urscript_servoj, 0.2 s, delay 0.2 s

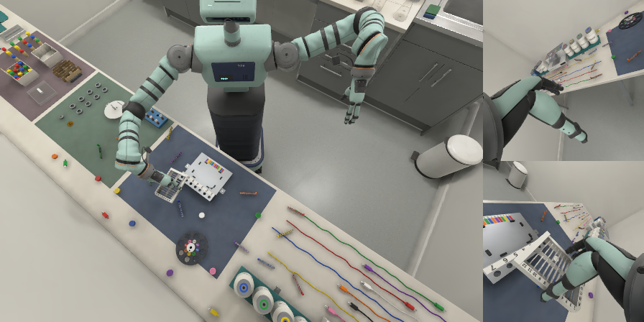R joints 62 55 -27 74 121 -94 -13, 595 -260 156, 4 4 -100, 44 90 5, 57, tips 12 -8 104, 13 86 104, 5 37 56. L joints 63 121 -26 112 137 -89 51, 395 398 378, 0 0 -100, -100 0 0, 81, tips 13 10 103, 18 -89 104, 3 -90 105. Torso joints 241. Base. Camera 847 49 1012, -38 -2 -92, 0 100 -2
servoj([1.0799, 0.9576, -0.4785, 1.2964, 2.1140, -1.6481, -0.2270]) # right
rq_move(73) # right
set_thumb([0.012, -0.008, 0.104]) # right
set_index([0.013, 0.086, 0.104]) # right
set_middle([0.005, 0.037, 0.056]) # right
servoj([1.1027, 2.1062, -0.4573, 1.9558, 2.3947, -1.5491, 0.8981]) # left
rq_move(0) # left
set_thumb([0.013, 0.010, 0.103]) # left
set_index([0.018, -0.089, 0.104]) # left
set_middle([0.003, -0.090, 0.105]) # left
set_torso([0.241])
set_base([0.000, 0.000, 0.0000])

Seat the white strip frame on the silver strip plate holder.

servoj([1.0997, 0.9150, -0.4956, 1.3186, 2.2880, -1.7968, -0.3536]) # right
rq_move(120) # right
set_thumb([0.013, 0.000, 0.106]) # right
set_index([0.013, 0.078, 0.106]) # right
set_base([0.000, 0.000, 0.0004])
